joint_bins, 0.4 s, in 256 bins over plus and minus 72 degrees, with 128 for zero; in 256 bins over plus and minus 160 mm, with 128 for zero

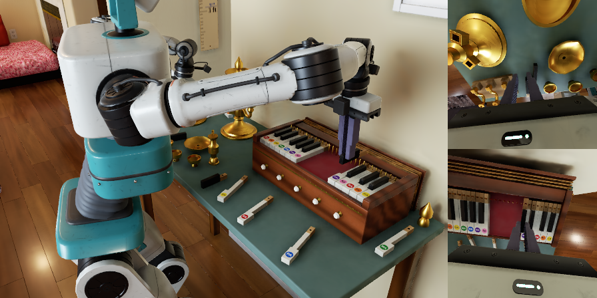R joints 107 26 -110 76 -75 78 30, 567 -151 172, 8 2 -100, 29 -96 0, 11. L joints 99 99 -112 129 -96 90 -138, 237 425 70, -19 4 -98, 20 -98 -7, 24. Torso joints 327. Base. Camera 27 -876 658, 25 84 -48, 96 -29 -2

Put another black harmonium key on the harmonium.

127 128 128 128 127 127 128 0 128 128 128 128 128 128 128 47 128 128 128 128
